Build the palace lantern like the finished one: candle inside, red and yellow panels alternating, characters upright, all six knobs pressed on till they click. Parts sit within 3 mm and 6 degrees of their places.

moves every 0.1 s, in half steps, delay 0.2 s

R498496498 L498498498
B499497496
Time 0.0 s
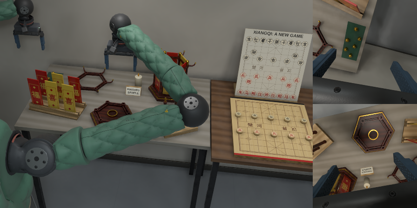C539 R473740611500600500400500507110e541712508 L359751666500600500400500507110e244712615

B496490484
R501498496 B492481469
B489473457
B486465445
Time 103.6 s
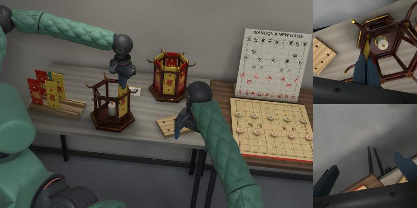C539 R544740497500600500414500551110e571722380 L475759599500600500421500561003e350686610

L496514497
hold
hold
hold
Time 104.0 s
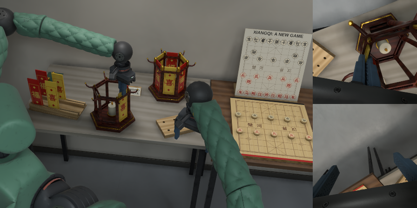C539 R544740497500600500414500551110e571722380 L475766599500600500421500561003e351688612

hold
L498498500
L500498500
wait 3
L496498499500500500519
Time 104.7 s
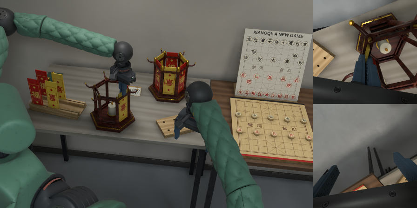C539 R544740497500600500414500551110e571722380 L475766599500600500421500561003e351689612

hold
hold
hold
hold
hold
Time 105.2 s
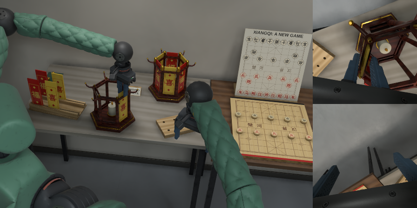C539 R544740497500600500414500551110e571722380 L475766599500600500421500561022e351689612

L498486500
L498468500
L485450503500506500500
L463434514500516500500e468488496
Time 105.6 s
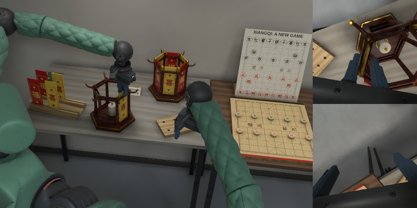C539 R544740497500600500414500551110e571722380 L475764599500600500421500561022e351688612

L439442526500524498504e445496499
L421464533500530498500e430514506
L412486539500534500500e425530511
L412494541500536502500e425532509
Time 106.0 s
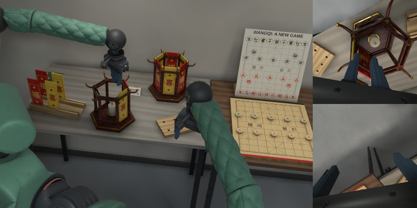C539 R544740497500600500414500551110e571722380 L466753603500600500430500572023e342685610

L412498537500536502500e428532506
L415498536500536500500e426534503
L413498535500536500500e427536501
L412500537500534500500e429534498
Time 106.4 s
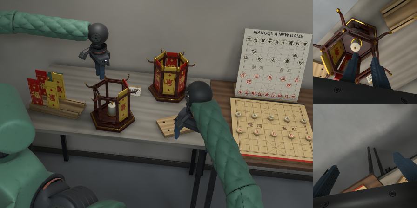C539 R544740497500600500414500551110e571722380 L447752612500600500452500588026e323692612

L410500539500536500500e428534493
L412498537500536500500e432536492
L412498537500536502500e433536490
L412498537500536502500e435534487
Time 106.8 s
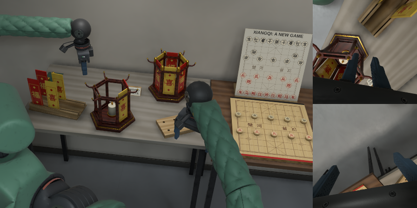C539 R543740497500600500414500551110e571722380 L428752621501600500478500598026e304699610

L412500537500536500500e436536485
L412502537502534500500e436538483
L414514538502534500500e440542483
L421534533500532500500e448544485
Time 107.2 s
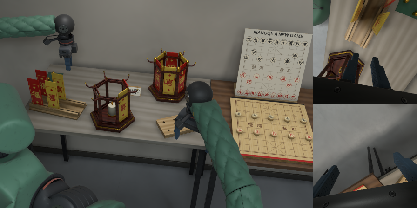C539 R544740497500600500414500551110e571722380 L409752629500600500506500600026e287707606

L441544526500524500500e461538489
L469542513500512500500e484524497
L491528503
L498512498
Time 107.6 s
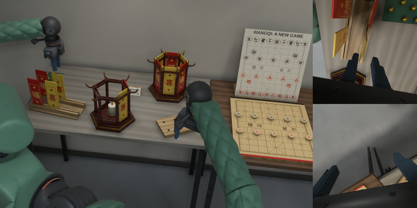C539 R543740497500600500414500551110e571722380 L395760636501600500526500597026e274716602

hold
L498498498
hold
hold
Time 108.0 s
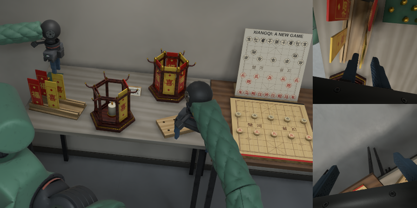C539 R543740497500600500414500551110e571722380 L394763636500600500527500596026e272717602

hold
hold
L500498498
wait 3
L500510498
L502524498
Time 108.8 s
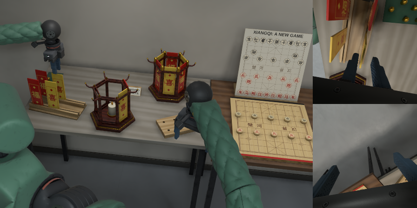C539 R543740497500600500414500551110e571722380 L395763636500600500526500596026e273717602

L500530498
L498526498
L498514500
L498502500
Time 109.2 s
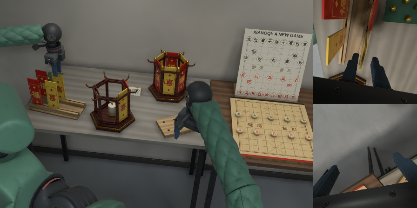C539 R544740497500600500414500551110e571722380 L395768636500600500527500596026e273719603

hold
L498498498500500502474
hold
hold
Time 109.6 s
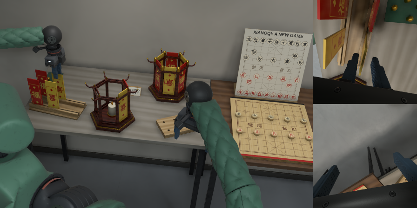C539 R543740497500600500414500551110e571722380 L395770636500600500526500596026e273720603

hold
hold
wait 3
L498480500
L498462500
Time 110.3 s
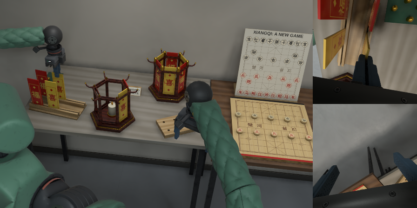C539 R543740497500600500414500551110e571722380 L395770636499600500526500596003e273720603

L498444498e510476500
L500432498e512472500
L509418497e522468504
L521406496500498500500e535460508
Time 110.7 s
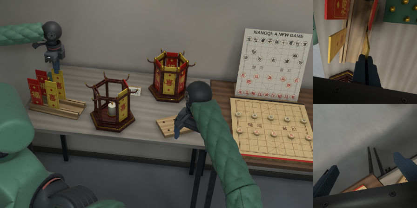C539 R543740497500600500414500551110e571722380 L395763636499600500526501596003e274717602

L542406493e551452513
L558416492502498500500e566452520
L573432488502496500500e577452522
L583446488500494500500e585454523
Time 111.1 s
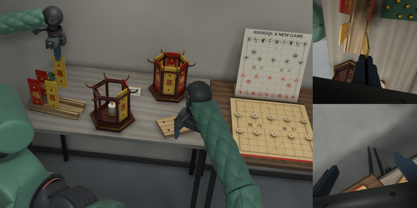C539 R543740497500600500414500551110e571722380 L400744635500600500526500597003e280708603

L587452489e590458522
L592452488500496498500e594458519
L588454487500494498500e593462514
L588452487500494500500e596462511
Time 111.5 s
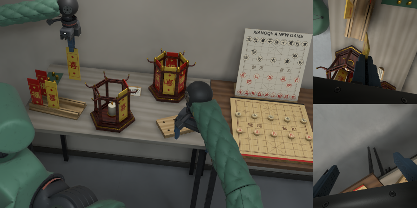C539 R544740497500600500414500551110e571722380 L419731633499600500523500597003e297698607

L586454487500496500500e596466509
L590454487500496498500e601468505
L590458487500494498500e599470501
L592466488e604474500
